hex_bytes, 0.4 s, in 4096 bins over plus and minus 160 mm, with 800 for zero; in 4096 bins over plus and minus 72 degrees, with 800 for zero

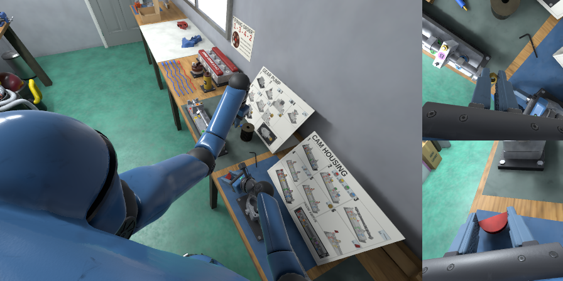R 81 812 426, -54 61 58, 74 0 68, 46. L 110 620 599, 4 100 8, 74 2 -67, 12. Base. Camera 846, 0 78 63, 100 0 0

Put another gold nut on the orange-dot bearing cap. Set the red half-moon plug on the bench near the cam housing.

7CD80382A8008008009DD800800800800800800FFF800800800
